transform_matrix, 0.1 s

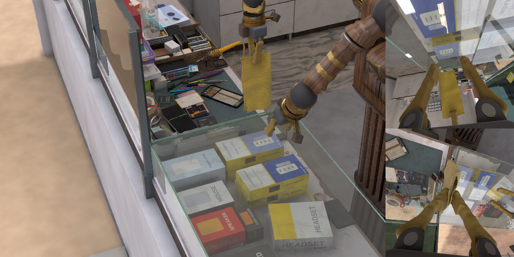R 465 -196 331, 0 9 -100, 0 100 9, 2. L 490 26 230, 5 -53 -85, 100 10 0, 45. Camera 1175 1350 1365, -24 -76 -61, -94 34 -5
right matrix: -1.000 -0.001 -0.004 0.465 -0.001 0.996 0.090 -0.196 0.004 0.090 -0.996 0.331; gripper: 0.002
left matrix: -0.079 0.995 0.052 0.490 0.845 0.095 -0.526 0.026 -0.528 0.002 -0.849 0.230; gripper: 0.045

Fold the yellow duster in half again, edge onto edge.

right matrix: -1.000 -0.001 0.007 0.465 -0.002 0.997 -0.080 -0.172 -0.007 -0.080 -0.997 0.308; gripper: 0.000
left matrix: -0.080 0.995 0.051 0.491 0.845 0.095 -0.526 0.026 -0.529 0.001 -0.849 0.230
